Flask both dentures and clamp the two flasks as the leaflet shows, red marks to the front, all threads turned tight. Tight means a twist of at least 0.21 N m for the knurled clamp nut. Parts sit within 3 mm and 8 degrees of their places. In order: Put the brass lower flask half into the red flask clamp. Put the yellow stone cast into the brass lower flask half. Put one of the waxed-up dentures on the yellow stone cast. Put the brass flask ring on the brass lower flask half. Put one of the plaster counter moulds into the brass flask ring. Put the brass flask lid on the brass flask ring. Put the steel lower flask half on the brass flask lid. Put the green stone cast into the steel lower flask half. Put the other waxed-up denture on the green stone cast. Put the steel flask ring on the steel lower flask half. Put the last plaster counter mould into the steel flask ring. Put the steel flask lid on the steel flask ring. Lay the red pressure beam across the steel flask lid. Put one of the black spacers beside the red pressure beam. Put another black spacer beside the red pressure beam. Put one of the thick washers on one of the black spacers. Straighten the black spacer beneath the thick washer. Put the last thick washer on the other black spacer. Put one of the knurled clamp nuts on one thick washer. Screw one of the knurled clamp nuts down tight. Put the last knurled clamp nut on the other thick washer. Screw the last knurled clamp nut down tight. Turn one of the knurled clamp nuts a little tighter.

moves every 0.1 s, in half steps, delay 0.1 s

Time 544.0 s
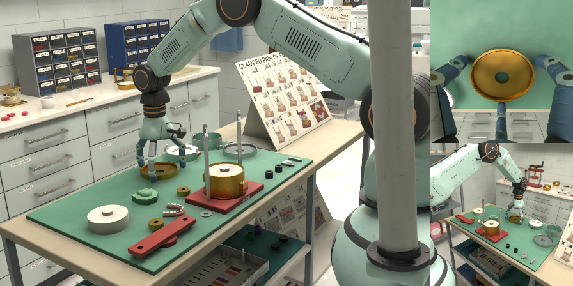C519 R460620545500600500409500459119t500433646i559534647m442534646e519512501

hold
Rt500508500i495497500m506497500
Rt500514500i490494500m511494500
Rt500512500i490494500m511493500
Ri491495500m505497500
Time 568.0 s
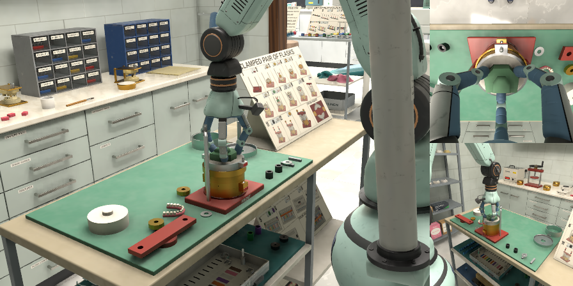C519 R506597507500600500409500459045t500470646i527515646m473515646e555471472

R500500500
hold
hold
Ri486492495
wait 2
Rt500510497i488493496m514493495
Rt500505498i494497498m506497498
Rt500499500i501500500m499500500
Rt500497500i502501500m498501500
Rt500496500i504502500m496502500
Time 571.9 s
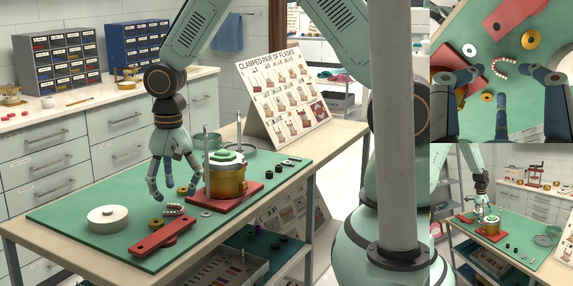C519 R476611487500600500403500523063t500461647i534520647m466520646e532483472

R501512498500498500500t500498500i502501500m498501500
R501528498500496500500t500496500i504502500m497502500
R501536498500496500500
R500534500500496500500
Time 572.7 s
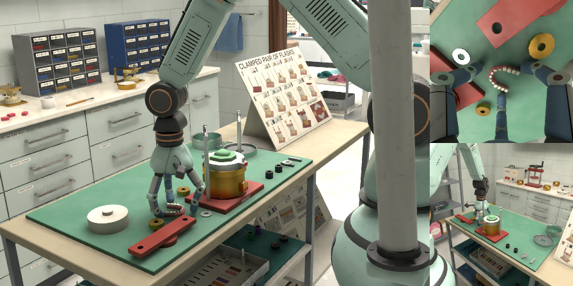C519 R476621487500600500402500520071t500457647i538522647m463522646e526488474

hold
hold
Rt500506500i495497500m505497500
Rt500512500i489494500m510494500
Rt500513500m510494500
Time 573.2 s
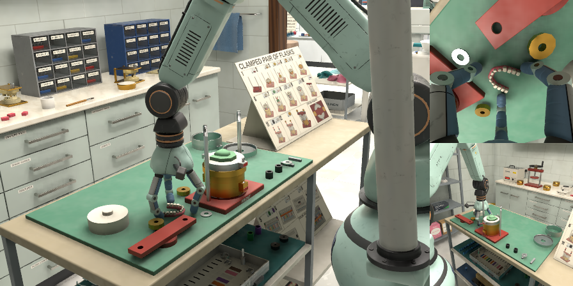C519 R476621487500600500402500520066t500459647i536521647m465520647e526488474

Rt500508500i490494500m510494500
Rt500500499i497499499m503499499
Rt500502498i492497497m508497497
R500498500
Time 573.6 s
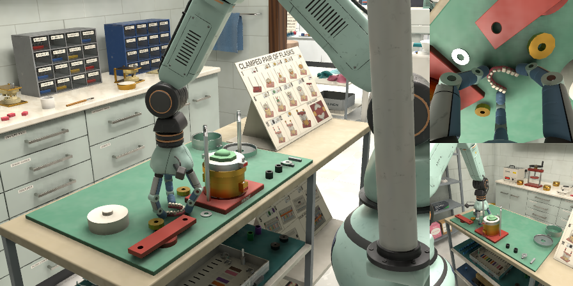C519 R476621487500600500402500520054t500468647i532517647m468517647e526488474

R500478500i492497497
R500454500
R500424500
R500404500
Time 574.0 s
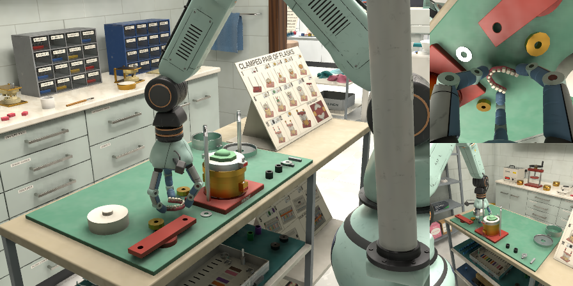C519 R477614487500600500402500520053t500468646i532516646m468516646e532483472

R500392500
R500388500
R500386500
R502386501
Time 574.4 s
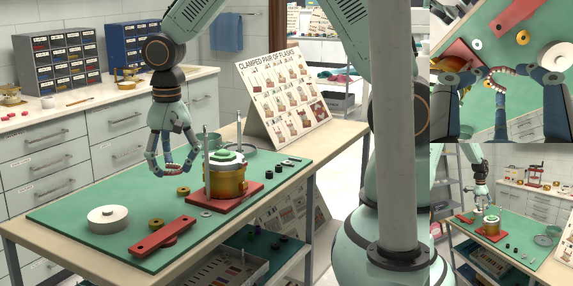C519 R477590487500600500402500520053t500468646i532516646m468516646e545474468

R510386508500506500500
R526396517500512500500i492498498
R551422537501524498500
R574458554501536498500
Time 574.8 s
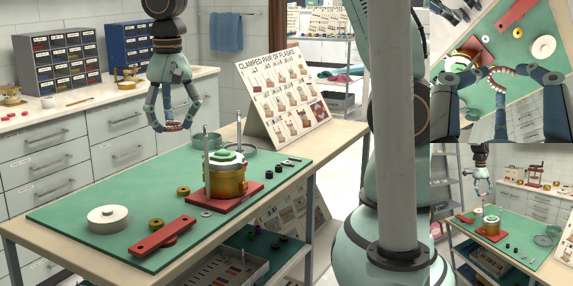C519 R480567490499600500403499526053t500468646i532516646m468516646e558469465

R588488565501544498500
R590512563501546498500
R576544554500542500500
R557572543500534500500
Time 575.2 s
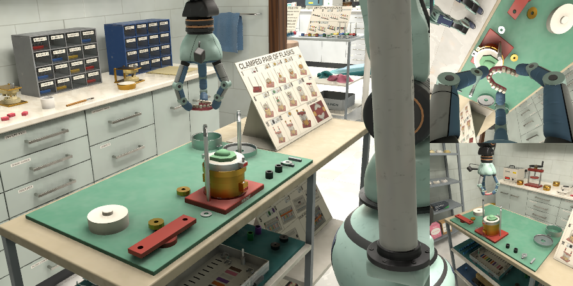C519 R499566503499600500416499555053t500468646i532516646m468516646e568466463

R533590526501520498500
R515596512501508498500
R504578501
R501552498
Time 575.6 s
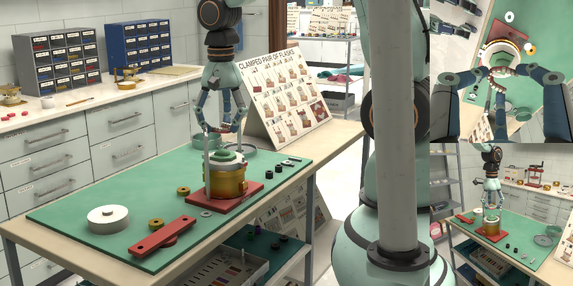C519 R505585507500600500424500565053t500468646i532516646m468516646e561469469

R500524500
hold
R500500500
Rm508498498
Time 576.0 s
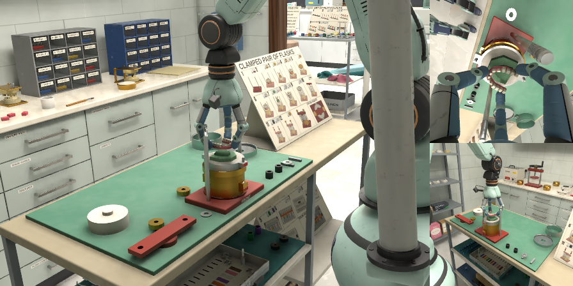C519 R505589507500600500424500565053t500468646i532516646m468516646e559469470

hold
R500502500500496500500
R497502501500492500500i492499498
R497504501500492500500
R497504501500492500500
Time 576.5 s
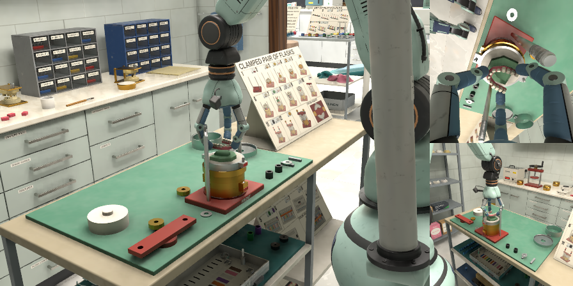C519 R505590507500600500422500562053t500469646i531517646m468516646e559470470

R500506500500494500500
R500506500
R500508500
R500510500
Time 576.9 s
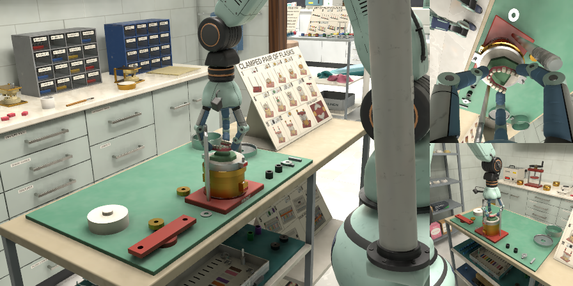C519 R505591507500600500420500560053t500469646i531517646m468516646e558470471

R500510500
R500508500
R500508500
R500508500
